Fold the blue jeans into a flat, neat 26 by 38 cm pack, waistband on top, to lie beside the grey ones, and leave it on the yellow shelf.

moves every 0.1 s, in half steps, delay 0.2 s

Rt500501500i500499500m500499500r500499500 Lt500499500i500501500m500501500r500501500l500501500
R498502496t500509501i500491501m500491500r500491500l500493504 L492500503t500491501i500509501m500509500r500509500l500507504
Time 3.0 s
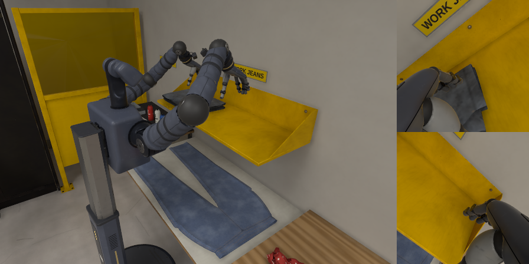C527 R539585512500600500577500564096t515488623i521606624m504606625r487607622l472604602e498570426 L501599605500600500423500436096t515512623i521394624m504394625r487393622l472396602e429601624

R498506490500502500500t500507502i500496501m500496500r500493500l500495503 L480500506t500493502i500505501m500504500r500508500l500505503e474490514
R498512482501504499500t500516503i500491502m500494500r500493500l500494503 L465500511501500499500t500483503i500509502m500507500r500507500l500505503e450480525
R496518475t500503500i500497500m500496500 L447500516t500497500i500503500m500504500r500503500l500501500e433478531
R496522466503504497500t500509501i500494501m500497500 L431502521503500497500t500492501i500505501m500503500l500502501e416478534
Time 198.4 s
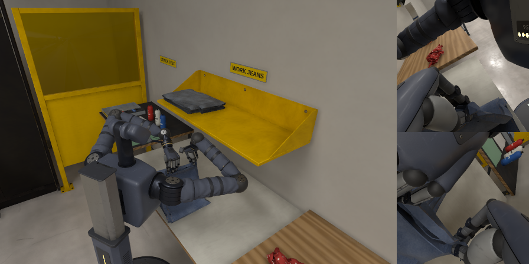C527 R494710565521598503443510581003t516533624i521549625m505552626r487547622l472549610e552693495 L462710542495596471444521580000t513464625i522452625m504448627r487451622l472450610e380651597

R477508539496500499500 L475508539498500496500
R471512546496502499500 L469512548497500497500
R469516551494502497500 L467516551497500497500
R469518551494502497500 L467518551498500496500
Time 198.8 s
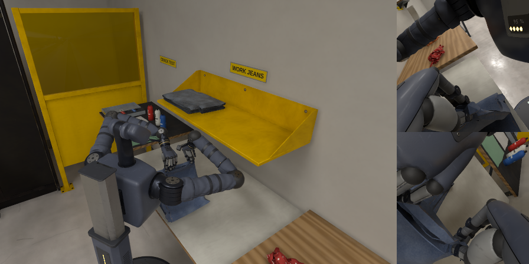C527 R489712574521598499443513581003t516533624i521549625m505552626r487547622l472549610e547693506 L457712551498595470445524580000t513464625i522452625m504448627r487451622l472450610e372655599

R469518551496500499500 L467518551498500496500t505468487i497515493m501510495
R468520549496500499500 L467520551498498496500t506466484i497517492m501511494
R471524549496502499500 L468524549497498497500
R472528548494502500500 L469526548497500497500t506465484m500512494
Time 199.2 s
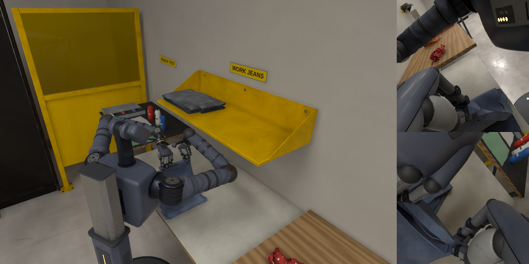C527 R484716583522597495444517581003t516533624i521549625m505551626r487547622l472549610e542694515 L451716560501595468446527580000t513464625i522452625m504448627r487451622l472450610e365660600

R472530548496500502500 L471530546498500496500
R472534545496500502500 L472534545498500496500
R473536543496500499500 L473536543498500496500t506469487i498515493m503511495
R475538542496500499500 L472538542t506466485i498517492
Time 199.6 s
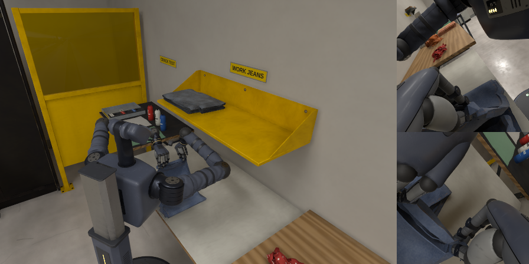C527 R477722594522597490445520581003t516533624i521549625m505551626r487547622l472549610e534695524 L445722571504594466446530579000t512464625i521452625m502448627r488452622l472450610e358666600

R475538542496500502500 L473538541498498496500t505474491i498513495m502509496
R476540543496502502500 L475540542t504481494i499509496m500508496
R478540542496502502500 L475540542498498496500t505477492i500511495
R476540541496500502500 L473540541t505480493i502509496
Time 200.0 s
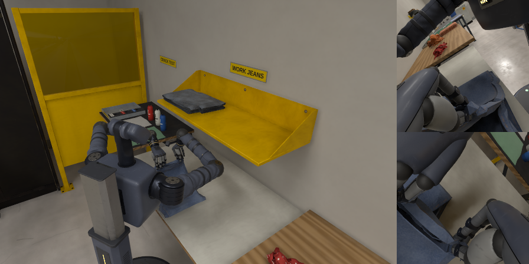C527 R472730603521597486445523580003t516533624i521549625m505551626r487547622l472549610e526698532 L439730580507593465447534578000t511464625i518451625m504448627r488452622l472450610e353672600

R476542541496500502500 L475542539500500497500
R477542539496502502500 L476544538500500497500i500509496
R480538536496502502500 L479540535498498496500
R483534530 L483534530
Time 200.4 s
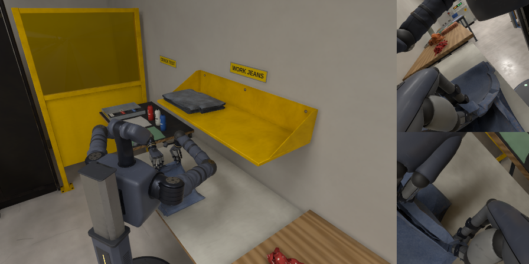C527 R466741613520596481446526580003t516533624i521549625m505551626r487547622l472549610e515701539 L433741590510593464447536577000t512464625i521451625m504447627r488451622l472450610e351680600

R485528522499500501500 L485526522500500497500t504480494
R492520514499500501500 L491520513
R496510507 L495512509e501500499
R497504503 Le503494500
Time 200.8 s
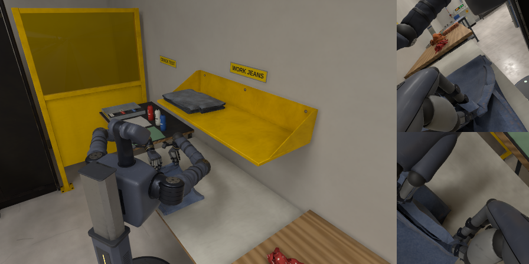C527 R463747618519596479446528579003t516533624i521549625m505551626r487547622l472549610e508703542 L430747595512592463448538576000t512464625i520450625m504447627r488451622l472450610e350684600

hold
hold
hold
hold
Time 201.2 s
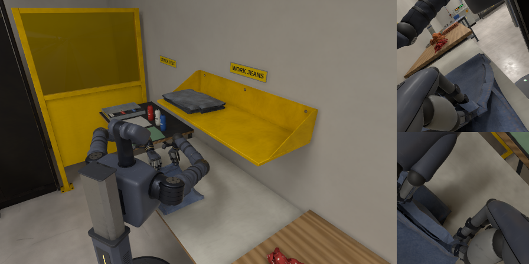C527 R463748618519596479446528579003t516533624i521549625m505551626r487547622l472549610e508703542 L430748595512592463448538577000t512464625i520450625m504447627r488451622l472451610e351683601

R499504504 L499504504503500500500
R495510509499500501500 L495510509
R491518513499500504500e486500506 L491516513504498501500
R488522516e483500506 L489520515506498503500
R489524517500502503500e483498506 L489524515507500504500
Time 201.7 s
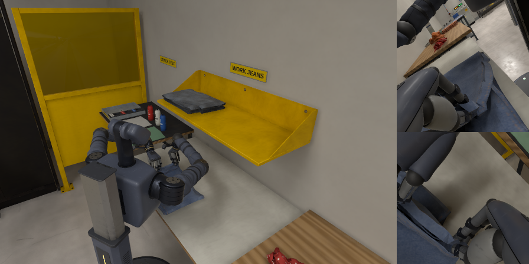C527 R462749619518596479445528579003t516533624i521549625m505551626r487547622l472549610e507704543 L429749597512593464448536577000t512464625i520450625m504447627r488451622l472451609e351683601

R489526515502502504500e488494508 L489524515509500502500
R491526513506500505500e499496501 L491524513512498505500
R492526512509500508500e508502494 L492522512516498506500
R496522507509500508500e511508494 L495518509516500506500
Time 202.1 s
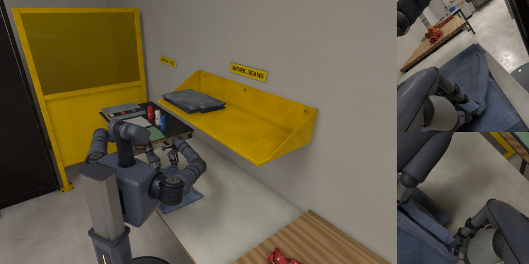C527 R460755623515597479445525580003t516533624i521550625m505551626r487547622l472549610e503703544 L427754600510595470447531579000t512464626i520450625m504447627r488451622l472451609e351684601

R497516506509500505500 L497514506512500505500
R497508503506500503500
L499502501
R500500500501500501500
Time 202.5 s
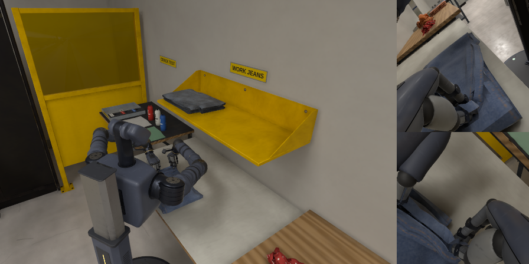C527 R458759625510598485444518581003t516533624i521550625m505551626r487547622l472549610e505704543 L426758602506598479445521581000t512464626i520450625m504447627r488451622l472451609e351683601

Lt504479493i499511496
Lt504480493
Rt502529489r500501500 Li500510496m500508496r500501500
Rt501519493i500493497m499498497r499508501l499505501 Lt504489496i501501499m500501498r499494501l499494501
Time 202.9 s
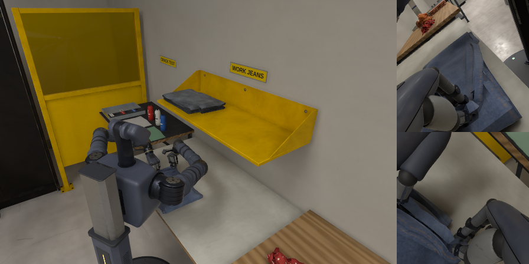C527 R458759625510599486444517581003t516533624i521550625m505551626r487547622l472549610e505705543 L426758602506598479445521581000t512464626i520451625m504447627r488451622l472451609e351683601

Rt499499499i501511501m499510500r499519501l497518501 Lt503505499i501484502m500490500r499484501l498484501
Rt499485501i500524500m499521501r498527500l499525500 Lt502516499i500474501m500479499r499472501l499477501
Rt498481501i499523499m500517499r500520500l501519499 Lt502519499i499476500m500482499r500479500l501478499
Rt499483500i499517498m500512498r501511499 Li499483498m500488498r502491498
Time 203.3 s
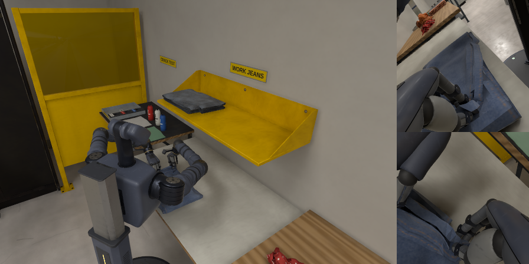C527 R458759625510599486444517581016t516531624i522561626m504562626r486565622l470565611e505705543 L426758602506598479445521581017t515470625i521439627m504437627r486436623l470436611e351683601

Rt500490500i500506499m500507499r502504499l502507499 Lt500505499m500494499r501496498l502493499
Rt500495500i500501500 Li500498500m500497500
Lt500499500r500498500
Rl500501500
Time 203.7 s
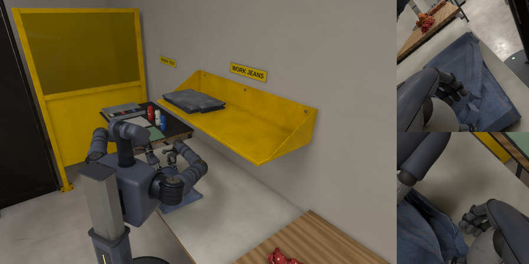C527 R458759625510599486444517581047t515514624i521577625m504575625r487576621l472577609e505705543 L426758602506598479445521581044t515483624i520423625m504424625r488425621l472422609e351683601

Rt500501500
hold
Rt501502500
Rt501502500
Rt501502500
Rt500502500
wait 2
R500492503 L500492500
R499480504 L500484500
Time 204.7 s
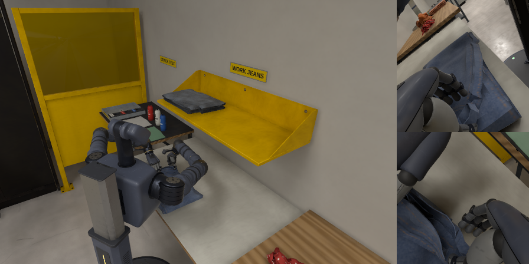C527 R458759625510599486444517581044t515518624i521576625m504576625r488576621l473579609e505705543 L426758602506598479445521581044t515483624i521424626m504423625r488423621l473421610e351683601

R497468506 L499476501
R499460504 L497470503
R500450497 L496462504
R505444488 L496458507501498501500
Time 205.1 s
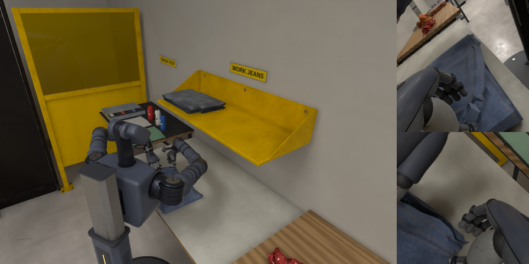C527 R458754626510599486444517581044t515518624i521576625m504576625r488576621l473579609e505703543 L426754602506598479445521581044t515483624i521424626m504423625r488423621l473421610e350682600

R513452471501500501500 L496464510
R518462457504502504500 L498470511
R523478445504502504500 L496478513
R525490441504504504500e568502456 L496484516
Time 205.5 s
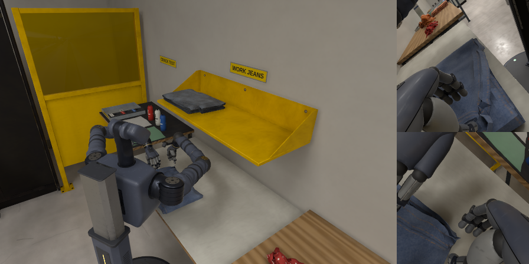C527 R460744622509599487444516582044t515518624i521576625m504576625r488576621l473579609e510699542 L425746604506598480444520581044t515482624i521424626m504423625r488423621l473421610e348678599

R525496441506504505500 L496488516
R525496441507504504500 L496490516
R526498440506504505500 L498492514
R526500440504506504500 L498492514
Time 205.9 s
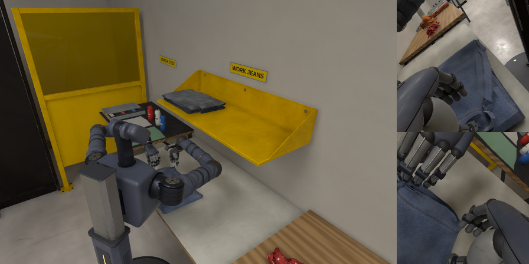C527 R465741608505600493447509584044t515518624i521576625m504576625r488576621l473579609e527700530 L424743608506598480444520581044t515482624i521424626m504423625r488423621l473421610e348677599

R525500441504506504500 L498494514
R523498442504504504500 L495494514
R521500448504502504500 L496496513
R518500457503502503500 L499498510
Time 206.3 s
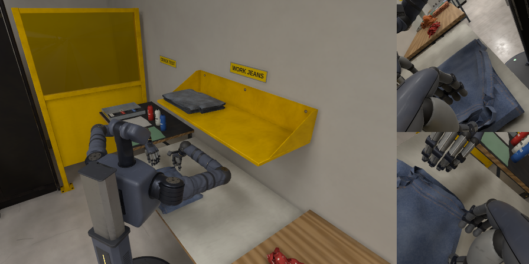C527 R471741595502600497450503586044t515518624i521576625m504576625r488576621l473579609e538703519 L423741611506598480444520581044t515482624i521424626m504423625r488423621l473421610e349677600

R513500468501502501500 L499500507
R509500478501502501500
R502500489
R501500496 L500500500
